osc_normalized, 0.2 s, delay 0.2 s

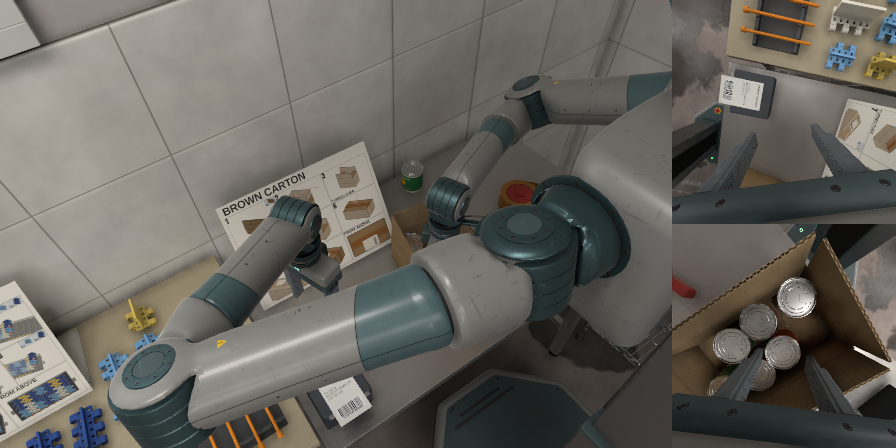R 354 100 123, 0 1 -100, -60 80 1, 69. L 384 403 243, 0 0 -100, 94 35 0, 88. Base. Camera -115 560 1077, 59 -27 -76, -52 -85 -10

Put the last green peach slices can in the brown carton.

[0.144, -0.080, 0.168, 0.004, -0.006, -0.038, -0.37, 0.000, 0.000, 0.000, 0.000, 0.000, 0.000, -0.37, 0.000, 0.000, 0.000]
